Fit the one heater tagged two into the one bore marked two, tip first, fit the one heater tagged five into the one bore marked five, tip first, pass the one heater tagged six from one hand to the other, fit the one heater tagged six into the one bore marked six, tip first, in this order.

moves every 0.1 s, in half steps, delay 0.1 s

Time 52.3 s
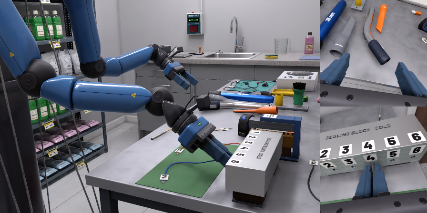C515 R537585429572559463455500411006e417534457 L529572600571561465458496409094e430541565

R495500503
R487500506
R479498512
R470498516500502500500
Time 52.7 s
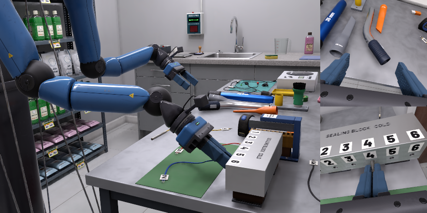C515 R536585430572559463455500411006e416534457 L529572600571561465458496409094e430541565

R466500518
R466500518
R468500517
R469500514
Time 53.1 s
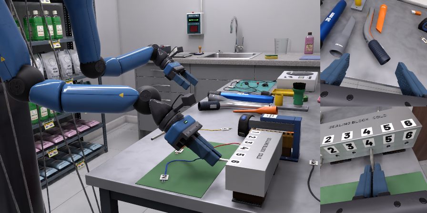C515 R528585433572559463454500411007e408537459 L529572600571561465458496409094e430541565

R473500513
R475498514
R477498513
R480500509
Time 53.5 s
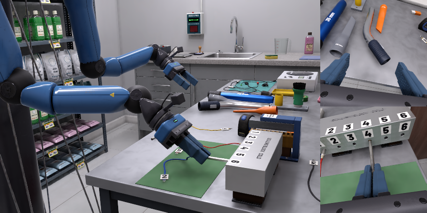C515 R522585436572559463454500411007e402539460 L529572600571561465458496409094e430541565

R483496515
R488488526
R501482539
R520476553
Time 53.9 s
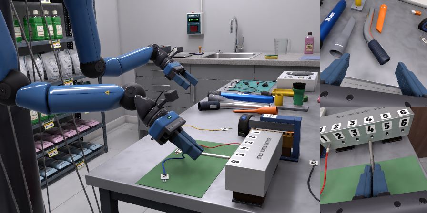C515 R519584441572559463454500411007e398540460 L529572600571561465458496409094e430541565

R529484559
R530506556
R527520545
R526520528
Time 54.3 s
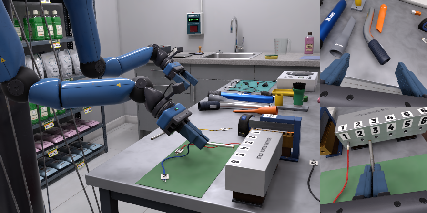C515 R525583453572559463454500411007e403539463 L529572600571561465458496409094e430541565

R523514511
R521506497
R516502492
R509500496
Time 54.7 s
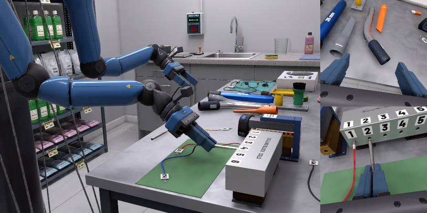C515 R530585455572559463454500411007e410537465 L529572600571561465458496409094e430541565

R502498499
hold
hold
R502500499
R504500498
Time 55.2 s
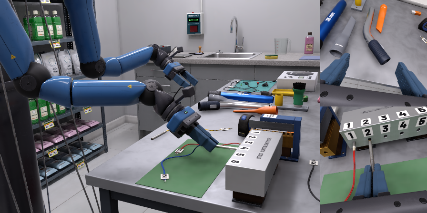C515 R531585455572559463454500411007e411536465 L529572600571561465458496409094e430541565

R505498496
R506498495
R507500497
R507500497
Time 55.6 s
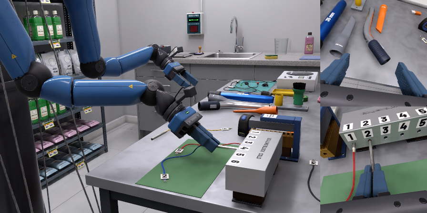C515 R532585454572559463454500411007e412536465 L529572600571561465458496409094e430541565

hold
hold
hold
R511498495
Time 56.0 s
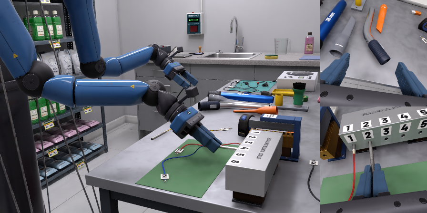C515 R533585453572559463454500411007e413535465 L529572600571561465458496409094e430541565

R521498488
R532500483
R537500481
R537500481
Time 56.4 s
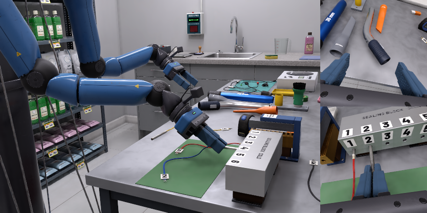C515 R537585451572559463454500411007e417534464 L529571600571561465458496409094e430541565

R535500481
R526500486
R519498489
R512498492
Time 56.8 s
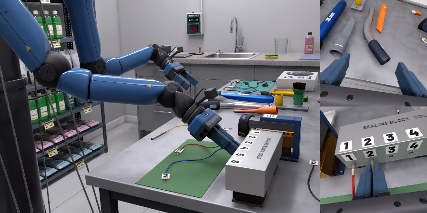C515 R545585447572559463454500411007e426530463 L529572600571561465458496409094e430541565

R507498497
R504498498
hold
hold
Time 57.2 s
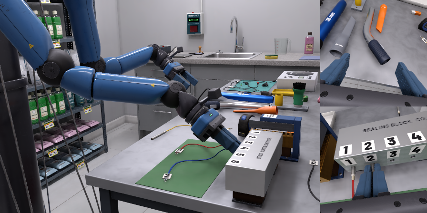C515 R547585446572559463454500411007e428528463 L529572600571561465458496409094e430541565

hold
R502498499499500498519
hold
hold
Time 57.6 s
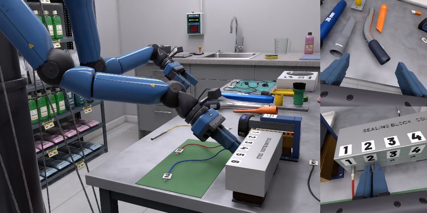C515 R547585446572559463454500411007e428528463 L529572600571561465458496409094e430541565

hold
hold
hold
hold
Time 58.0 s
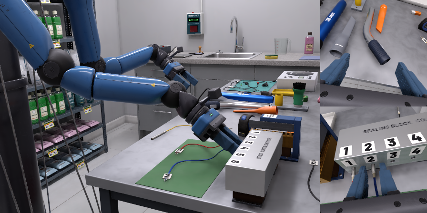C515 R547585446572559463454500411026e428528463 L529572600571561465458496409094e430541565

hold
R495490503
R485470507
R482456517
R486452533
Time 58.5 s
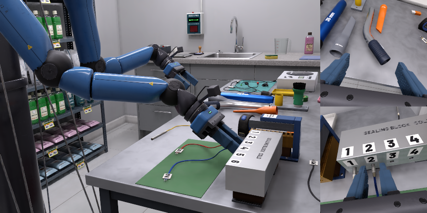C515 R546582447572559463454500411026e425530463 L529572600571561465458496409094e430541565

R500468542
R518496544
R528520531
R527534510
